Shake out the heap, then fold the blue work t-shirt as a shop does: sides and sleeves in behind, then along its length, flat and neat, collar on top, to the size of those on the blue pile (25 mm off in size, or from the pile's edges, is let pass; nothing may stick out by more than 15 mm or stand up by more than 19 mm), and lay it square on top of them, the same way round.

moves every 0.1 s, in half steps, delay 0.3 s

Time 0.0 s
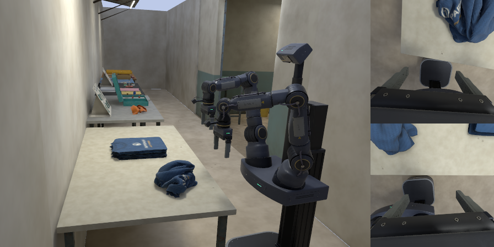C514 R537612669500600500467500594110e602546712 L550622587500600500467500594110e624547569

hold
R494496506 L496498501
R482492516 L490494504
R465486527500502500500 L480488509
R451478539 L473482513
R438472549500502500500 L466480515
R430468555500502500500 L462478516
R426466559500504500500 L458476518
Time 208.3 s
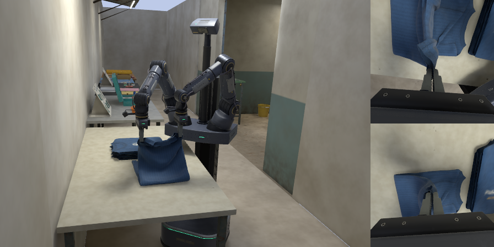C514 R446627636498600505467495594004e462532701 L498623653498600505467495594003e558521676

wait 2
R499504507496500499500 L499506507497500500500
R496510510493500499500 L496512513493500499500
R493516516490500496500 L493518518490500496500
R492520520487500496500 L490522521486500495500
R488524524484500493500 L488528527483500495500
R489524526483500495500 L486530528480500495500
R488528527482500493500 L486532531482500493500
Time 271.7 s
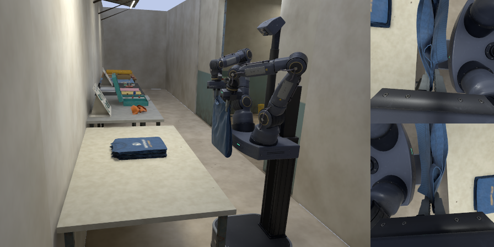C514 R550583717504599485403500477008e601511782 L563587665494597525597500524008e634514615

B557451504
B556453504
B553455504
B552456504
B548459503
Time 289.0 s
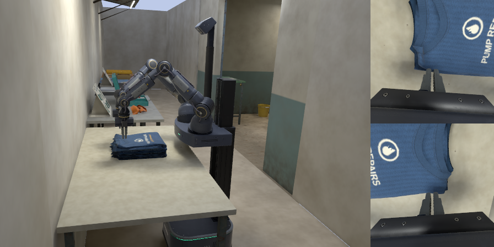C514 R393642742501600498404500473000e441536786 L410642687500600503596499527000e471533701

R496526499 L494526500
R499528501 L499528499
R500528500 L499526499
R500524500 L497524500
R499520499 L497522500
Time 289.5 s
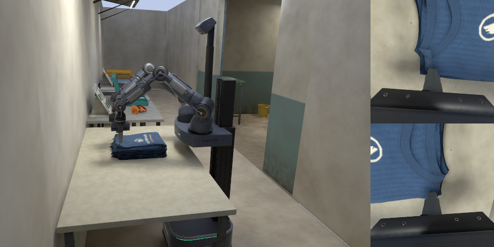C514 R389649740500600500404500473000e436543782 L406649686500600500596500527000e465541703

R499520499 L497520497
R500520500 L497520497
R500516500 L499518499
R500514500 L500514500
hold
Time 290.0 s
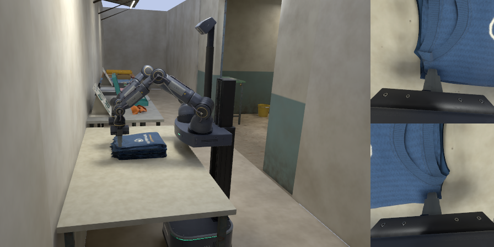C514 R388655740500600500404500473000e434547780 L405655686500600500596500527000e462545702

hold
hold
L500500500
L499498499
L497498497
L497500497
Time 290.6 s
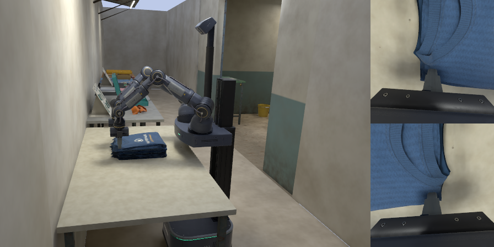C514 R388657740500600500404500473000e433549780 L404657686500600500596500527000e461547702

L497502497
L497500497
L497500497
L497500497
hold
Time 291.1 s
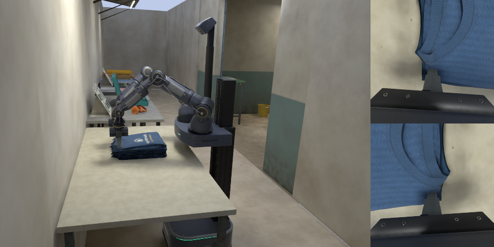C514 R388657740500600500404500473000e433549780 L403657685500600500596500527000e461548702

L500500497
hold
hold
hold
R501502501 L501502501
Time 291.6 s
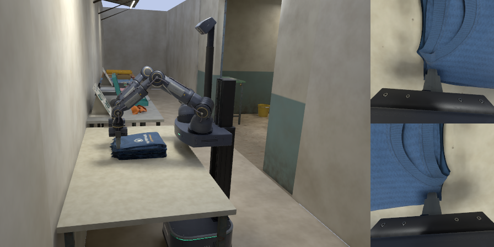C514 R388657740500600500404500473000e433549780 L402657684500600500596500527000e460548701

L501504501
R503504500
R501502499 L501502499
hold
L499502499
R499502499
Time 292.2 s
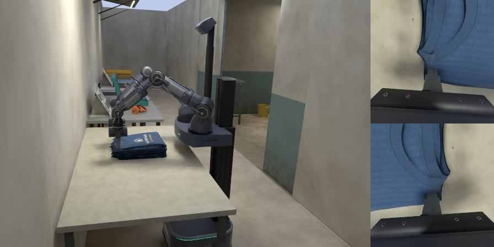C514 R388657740500600500404500473000e433549780 L402657684500600500596500527000e460549701

R497502497 L497502497
R497502497 L497500497
R496500496 L497500497
L497500497
R497502497 L497502497
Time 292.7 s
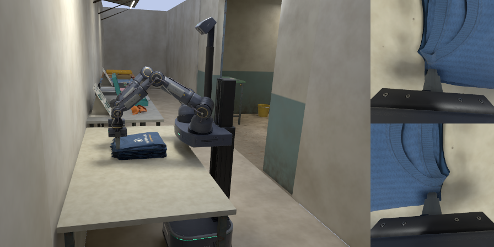C514 R387657740501600500404500473000e433550780 L402657684500600500596500527000e460549701

hold
L500500500
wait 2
R501490501 L500490500
R503478500 L503480500
R506466500 L506466500
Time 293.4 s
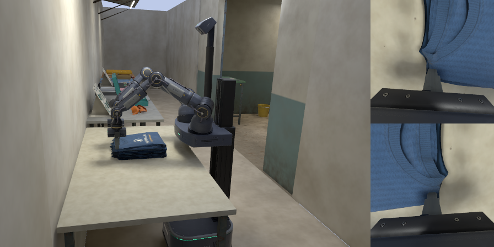C514 R386657739500600500404500473000e433550779 L401657683500600500596500527000e460550700

R510458501 L511458503e517472508
R521454504497500500500 L521454507503500500500e524462507
R533454507494500500500 L533454509507500501500e531454500
R541456509493500499500 L541456509507500501500e535448492
R545456511493500499500 L544458512507500501500e538448492
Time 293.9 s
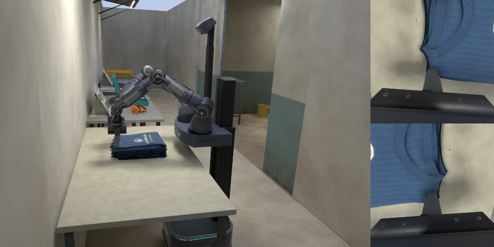C514 R387651739500600500404500473000e435546780 L401651683500600500596500527000e462546701

R545458511494500497500 L545460514507500501500e541450492
R547458509494500497500 L547458512507500501500e544452492
R547458509493500496500 L547458512507500501500e547454492
R545460511491500497500 L545458514507500501500
R543464511493500499500 L541462512507500501500
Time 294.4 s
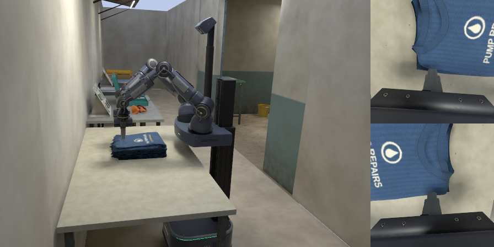C514 R397640741501600494404499473000e442535788 L411640686498600506596500527000e471533700

R538466509494500497500 L538466509506500503500
R533472507 L531474508504500501500
R523480505496500499500 L524482507503500500500
R513490501 L514490503
hold
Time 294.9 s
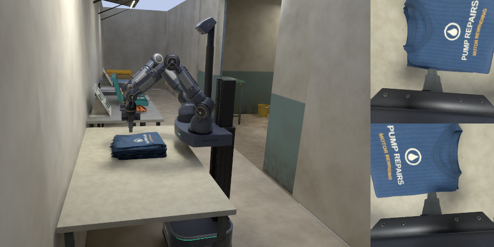C514 R408630744503599488404500473000e451526796 L422630689496599512596500527000e483522697

R503500500
hold
hold
L500502497503496497500
L500504494506492494510
L498506490511488491508
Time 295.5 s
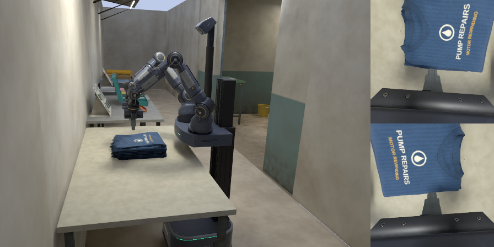C514 R410627744504599486404500473000e453524798 L425627690496599513596500527000e486520696

L497506489514486489510
L494506486514482486500
L496508484515480484514
L496508484517478483500
L494508483517478483504
